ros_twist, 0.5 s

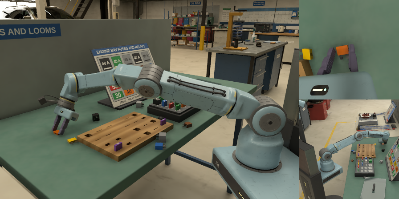R 792 -221 16, 42 37 -83, 68 -74 1, 36. Base. Camera 576 676 429, -16 -93 -33, -99 17 0

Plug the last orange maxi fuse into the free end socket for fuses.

twist: {linear: {x: -0.004, y: 0.000, z: 0.011}, angular: {x: 0.00, y: 0.00, z: 0.02}}
gripper: {position: 0.019}
cmd_vel: {linear: {x: 0.000, y: 0.000}, angular: {z: 0.000}}
